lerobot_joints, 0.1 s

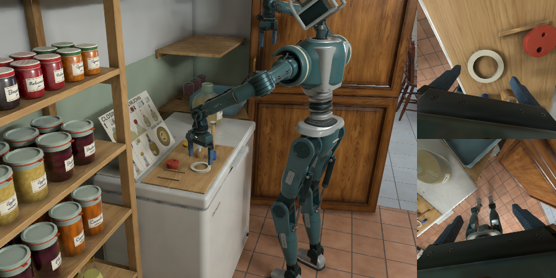R joints 124 33 -91 98 -59 103 -112, 399 -121 443, 0 0 -100, 0 -100 0, 110. L joints 85 107 -117 93 90 -59 74, 223 609 58, 0 -1 -100, 100 -4 0, 110. Torso joints 500. Base. Camera -842 1729 817, 62 -68 -40, -74 -67 0
{"right_j1.pos": 124.0, "right_j2.pos": 33.4, "right_j3.pos": -91.2, "right_j4.pos": 98.1, "right_j5.pos": -59.0, "right_j6.pos": 102.8, "right_j7.pos": -112.0, "right_grip.pos": 100, "left_j1.pos": 85.2, "left_j2.pos": 106.5, "left_j3.pos": -116.6, "left_j4.pos": 93.3, "left_j5.pos": 90.1, "left_j6.pos": -58.9, "left_j7.pos": 73.9, "left_grip.pos": 100, "t1.pos": 499.7, "forward.pos": 0.0, "left.pos": 0.0, "turn_left.pos": 0.0}

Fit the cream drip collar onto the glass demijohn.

{"right_j1.pos": 123.9, "right_j2.pos": 33.5, "right_j3.pos": -91.3, "right_j4.pos": 98.3, "right_j5.pos": -59.0, "right_j6.pos": 102.7, "right_j7.pos": -112.0, "right_grip.pos": 100, "left_j1.pos": 85.7, "left_j2.pos": 104.3, "left_j3.pos": -121.7, "left_j4.pos": 90.5, "left_j5.pos": 91.4, "left_j6.pos": -54.2, "left_j7.pos": 73.0, "left_grip.pos": 100, "t1.pos": 500.7, "forward.pos": 0.0, "left.pos": 0.0, "turn_left.pos": 0.0}
